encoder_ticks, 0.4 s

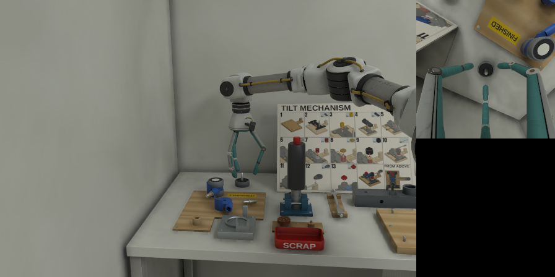R joints 117 48 -119 54 108 -83 -20, 707 -558 831, 0 0 -100, 93 38 0, 68, tips 0 -40 199, 35 20 199, -35 20 199. Torso joints 212. Base. Camera 64 679 1277, 52 -82 -23, -85 -52 -3
3374,2595,696,2663,3280,1103,1822,68,0,-40,199,35,20,199,-35,20,199,212,0,0,2048

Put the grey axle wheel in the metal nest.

3346,2597,695,2669,3278,1135,1825,68,0,-40,200,35,20,200,-35,20,200,212,0,0,2048
